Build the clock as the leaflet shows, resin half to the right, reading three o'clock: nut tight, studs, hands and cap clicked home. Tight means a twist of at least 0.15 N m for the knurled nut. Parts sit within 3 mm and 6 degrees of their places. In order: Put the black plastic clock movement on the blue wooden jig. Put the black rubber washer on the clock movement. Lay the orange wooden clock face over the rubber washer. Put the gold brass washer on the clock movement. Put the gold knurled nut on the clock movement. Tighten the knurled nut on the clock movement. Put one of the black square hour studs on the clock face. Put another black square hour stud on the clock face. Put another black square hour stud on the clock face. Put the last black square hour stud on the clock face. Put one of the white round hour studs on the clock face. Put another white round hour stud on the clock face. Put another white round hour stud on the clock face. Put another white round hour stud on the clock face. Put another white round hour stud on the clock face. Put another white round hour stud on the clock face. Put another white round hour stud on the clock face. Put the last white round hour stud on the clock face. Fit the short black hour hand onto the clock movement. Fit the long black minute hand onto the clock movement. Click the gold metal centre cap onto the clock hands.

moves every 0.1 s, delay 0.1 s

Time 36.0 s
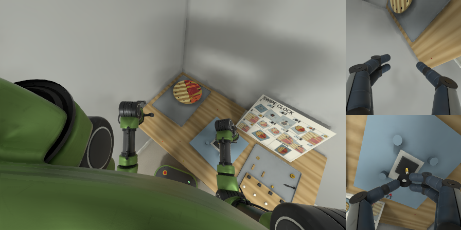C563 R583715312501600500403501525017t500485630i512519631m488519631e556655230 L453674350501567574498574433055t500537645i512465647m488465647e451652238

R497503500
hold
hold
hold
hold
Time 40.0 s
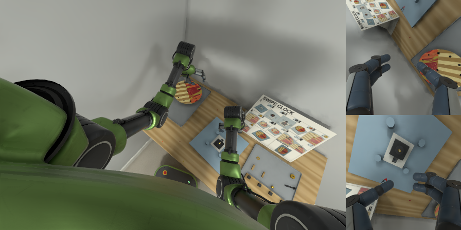C563 R586699326488599503404488525035t500473630i512526631m488525631e558654242 L541659393563578496423563509055t500537645i512464647m488464647e478633318

R521443559504500513500 L527491510502513521500
R520442559504500513500 L517493505502509514500
R519443559504500513500
R518445558504500513500 L503498501
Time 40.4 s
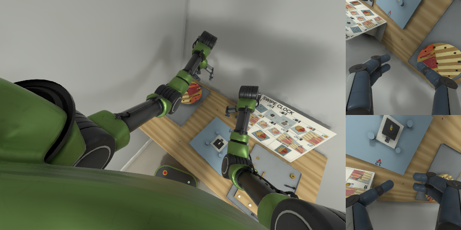C563 R592682345474596507407473524035t500473630i512526631m488525631e564647262 L549657397543590490413544522055t500537645i512464647m488464647e492616327

R516451552503500512500 L500499500500501501500
R515458544503501510500
R511467532502501507500
R508476522502501505500
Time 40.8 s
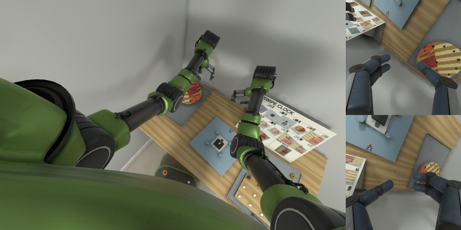C563 R597668361462592510411461523035t500473630i512526631m488525631e573636279 L550657397541591489412542523055t500537645i512464647m488464647e494614328

R504485512
hold
hold
hold
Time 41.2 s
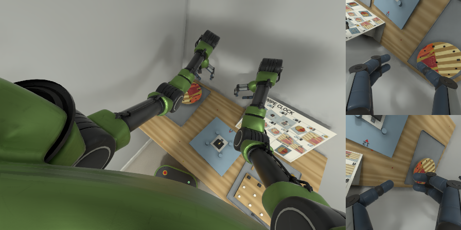C563 R598663365459591511412458523035t500473630i512526631m488525631e576631285 L550657397541591489412542523055t500537645i512464647m488464647e494614328

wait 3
L499498498
L498498497
hold
hold
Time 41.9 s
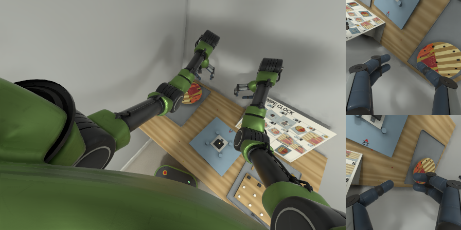C563 R598663365459591511412458523035t500473630i512526631m488525631e576630285 L550657397541591489412542523055t500537645i512464647m488464647e494614328

hold
hold
B501503500
B504512500
B508525500
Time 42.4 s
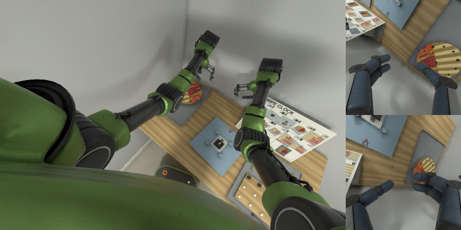C563 R598663366459591511412458523035t500473630i512526631m488525631e576631285 L549657397541591489412542523055t500537645i512464647m488464647e494614328

B512538501
B515549501
B518557502
B519561501
